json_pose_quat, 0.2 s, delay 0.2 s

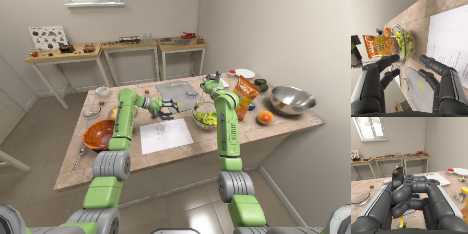R 783 -172 284, 98 14 -11, 13 -99 -4, 0, tips 20 23 118, 18 -12 85, -18 -19 91, -18 11 117. L 660 11 149, 18 -83 -53, -11 52 -85, 42, tips 19 29 147, 18 -29 147, -18 -29 147, -18 29 147. Base. Head 0 45. Camera 118 1 650, 71 0 -71, 0 -100 0
{"right": {"position": [0.783, -0.172, 0.284], "rotation": [0.058, -0.744, -0.039, -0.665], "gripper": 0.000, "thumb": [0.020, 0.023, 0.118], "index": [0.018, -0.012, 0.085], "middle": [-0.018, -0.019, 0.091], "ring": [-0.018, 0.011, 0.117]}, "left": {"position": [0.660, 0.011, 0.149], "rotation": [0.051, -0.092, 0.870, -0.482], "gripper": 0.042, "thumb": [0.019, 0.029, 0.147], "index": [0.018, -0.029, 0.147], "middle": [-0.018, -0.029, 0.147], "ring": [-0.018, 0.029, 0.147]}, "base": [0.000, 0.000, 0.000], "head": [0.000, 0.780]}

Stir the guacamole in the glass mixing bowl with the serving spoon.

{"right": {"position": [0.783, -0.175, 0.227], "rotation": [0.065, -0.743, -0.055, -0.664], "thumb": [0.020, 0.032, 0.106], "index": [0.018, -0.020, 0.083], "middle": [-0.018, -0.023, 0.092], "ring": [-0.018, 0.021, 0.106]}, "left": {"position": [0.658, 0.010, 0.149], "thumb": [0.019, 0.028, 0.147], "ring": [-0.018, 0.028, 0.147]}}
